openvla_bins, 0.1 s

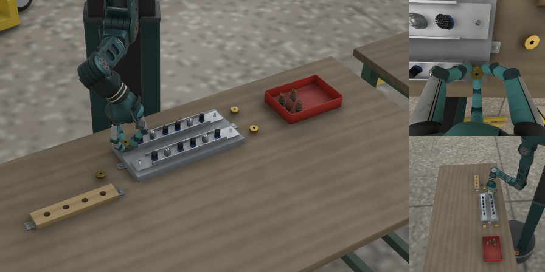R -215 16 1862, -4 78 63, -100 0 -6, 22, tips 0 -19 153, 16 9 153, -17 10 153. Base. Camera 1229, 4 -78 -63

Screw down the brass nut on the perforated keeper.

128 128 128 126 160 153 8 128 131 126 125 126 126 132 126 126 128 128 128
